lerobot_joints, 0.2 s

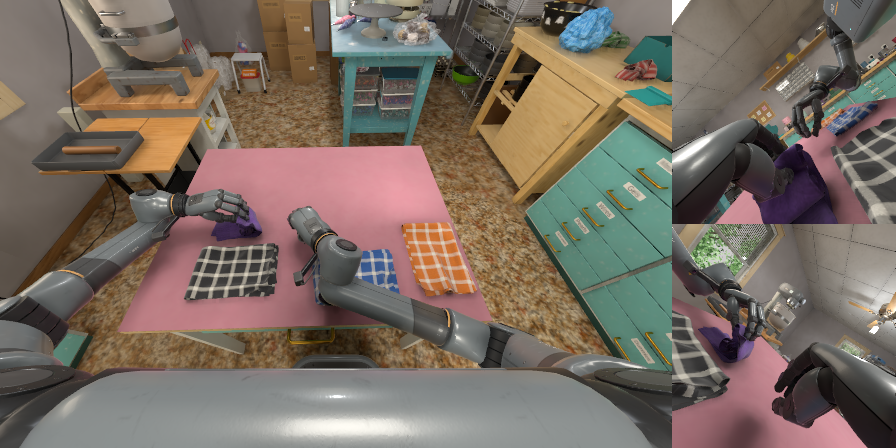R joints 16 24 -63 113 -28 -47 57, 476 104 180, 44 27 -85, 72 46 52, 6, tips 17 35 123, 25 59 125, 6 58 125, -14 59 121. L joints 19 60 -38 64 -27 79 67, 515 274 180, 8 -67 -74, -12 73 -68, 3, tips 18 -43 121, 25 -63 125, 6 -62 124, -13 -57 121. Torso joints 635. Base. Head 0 54. Camera 123 0 695, 58 0 -81, 0 -100 0
{"right_j1.pos": 15.6, "right_j2.pos": 24.1, "right_j3.pos": -63.2, "right_j4.pos": 112.5, "right_j5.pos": -27.8, "right_j6.pos": -47.2, "right_j7.pos": 57.4, "right_grip.pos": 7, "right_thumb_x.pos": 17.2, "right_thumb_y.pos": 35.4, "right_thumb_z.pos": 123.2, "right_index_x.pos": 24.5, "right_index_y.pos": 58.5, "right_index_z.pos": 124.8, "right_middle_x.pos": 5.6, "right_middle_y.pos": 58.3, "right_middle_z.pos": 124.5, "right_ring_x.pos": -13.6, "right_ring_y.pos": 58.8, "right_ring_z.pos": 121.3, "left_j1.pos": 19.4, "left_j2.pos": 59.6, "left_j3.pos": -37.7, "left_j4.pos": 64.4, "left_j5.pos": -26.5, "left_j6.pos": 79.1, "left_j7.pos": 66.9, "left_grip.pos": 4, "left_thumb_x.pos": 18.3, "left_thumb_y.pos": -42.6, "left_thumb_z.pos": 120.7, "left_index_x.pos": 24.9, "left_index_y.pos": -63.1, "left_index_z.pos": 125.2, "left_middle_x.pos": 5.6, "left_middle_y.pos": -62.0, "left_middle_z.pos": 124.4, "left_ring_x.pos": -13.5, "left_ring_y.pos": -56.9, "left_ring_z.pos": 121.2, "t1.pos": 634.5, "forward.pos": 0.0, "left.pos": 0.0, "turn_left.pos": 0.0, "pan.pos": 0.0, "tilt.pos": 54.3}

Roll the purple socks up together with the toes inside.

{"right_j1.pos": 15.6, "right_j2.pos": 24.1, "right_j3.pos": -63.2, "right_j4.pos": 112.5, "right_j5.pos": -27.8, "right_j6.pos": -47.2, "right_j7.pos": 57.4, "right_grip.pos": 7, "right_thumb_x.pos": 17.3, "right_thumb_y.pos": 35.3, "right_thumb_z.pos": 123.2, "right_index_x.pos": 24.2, "right_index_y.pos": 57.8, "right_index_z.pos": 125.1, "right_middle_x.pos": 5.6, "right_middle_y.pos": 58.5, "right_middle_z.pos": 124.6, "right_ring_x.pos": -14.0, "right_ring_y.pos": 59.0, "right_ring_z.pos": 121.3, "left_j1.pos": 21.4, "left_j2.pos": 58.9, "left_j3.pos": -39.0, "left_j4.pos": 61.0, "left_j5.pos": -26.9, "left_j6.pos": 82.5, "left_j7.pos": 66.1, "left_grip.pos": 0, "left_thumb_x.pos": 21.0, "left_thumb_y.pos": -67.2, "left_thumb_z.pos": 107.9, "left_index_x.pos": 22.9, "left_index_y.pos": -41.1, "left_index_z.pos": 116.2, "left_middle_x.pos": 5.6, "left_middle_y.pos": -51.7, "left_middle_z.pos": 119.9, "left_ring_x.pos": -13.5, "left_ring_y.pos": -55.5, "left_ring_z.pos": 120.7, "t1.pos": 634.5, "forward.pos": 0.0, "left.pos": 0.0, "turn_left.pos": 0.0, "pan.pos": 0.0, "tilt.pos": 54.2}
